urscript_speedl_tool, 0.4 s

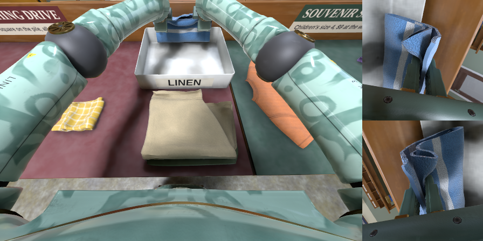R 92 270 665, 1 56 83, 0 83 -56, 10. L -80 275 665, 0 56 83, 1 -83 56, 10. Base. Head 0 62. Camera 405, 0 88 47, 100 0 0

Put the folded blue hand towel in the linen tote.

speedl(in_tool([0.000, 0.048, 0.004, -0.06, -0.01, 0.02]), a=5) # right
rq_move(243) # right
speedl(in_tool([0.003, -0.048, 0.004, 0.07, 0.00, 0.01]), a=5) # left
rq_move(243) # left
set_base([0.000, 0.000, 0.000])
set_head([0.00, 0.00])
